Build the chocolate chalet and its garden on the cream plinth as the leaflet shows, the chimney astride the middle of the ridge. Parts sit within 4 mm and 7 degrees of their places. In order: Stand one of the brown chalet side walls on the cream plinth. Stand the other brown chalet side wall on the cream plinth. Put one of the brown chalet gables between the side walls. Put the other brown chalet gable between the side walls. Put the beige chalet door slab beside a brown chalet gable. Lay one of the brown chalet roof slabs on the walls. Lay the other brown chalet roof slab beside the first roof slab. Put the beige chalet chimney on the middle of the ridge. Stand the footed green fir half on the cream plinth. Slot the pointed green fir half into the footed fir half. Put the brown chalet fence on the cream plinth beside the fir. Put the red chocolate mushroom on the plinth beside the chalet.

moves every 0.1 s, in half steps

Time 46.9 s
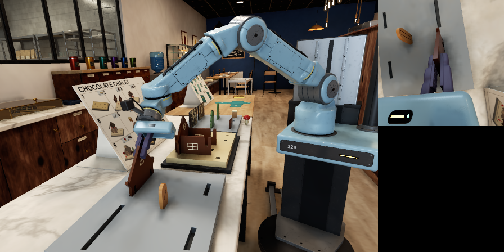C515 R460556382480566428404501527006e539481435

R500494500
R500488500
R501472501499500501500
R505458506
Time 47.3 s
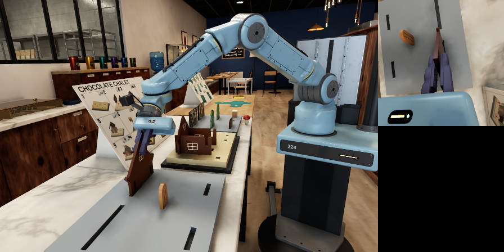C515 R460552382480566427404501527006e540480435

R519444518496500501500
R532438530491500502500
R546436543487500503500
R556438555487502503500
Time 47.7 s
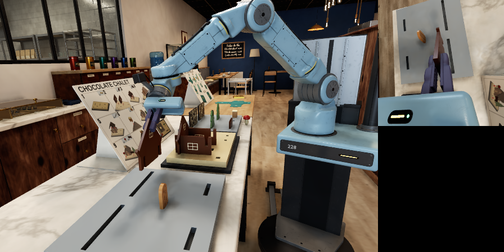C515 R468539389478560423404501528006e546467441

R564442561490502504500
R566450562491500502500
R570464567
R573478571500502500500
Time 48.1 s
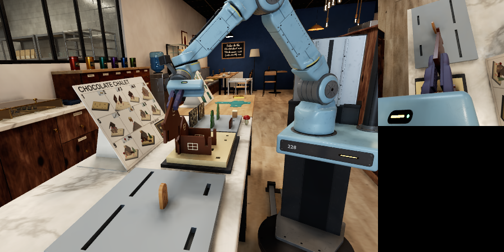C515 R483529404477556420404500528006e558452451

R573490571504502499500
R575498576507500496500
R575504576510500496500
R573506571513502497500
